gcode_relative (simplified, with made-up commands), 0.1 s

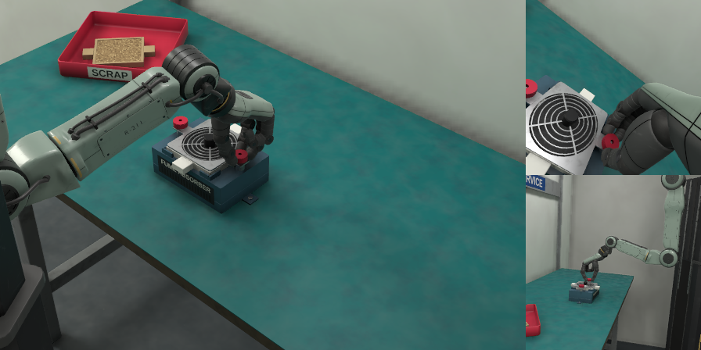R 434 -252 98, 0 0 -100, 85 -52 0, 18, tips 17 37 148, 31 73 150, 8 75 150, -13 48 79. Base. Camera -693 -530 992, 76 16 -63, 21 -98 1

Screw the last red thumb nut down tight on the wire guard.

G91 G1 X-0.1 Y0.5 Z0.0 A-0.1 B0.0 C-3.3 S2.2
M100 (thumb) 0.5 2.8 -2.2
M100 (index) -0.2 -2.0 -0.7
M100 (middle) -0.2 -1.9 -0.9
M100 (ring) 0.0 0.0 -0.9
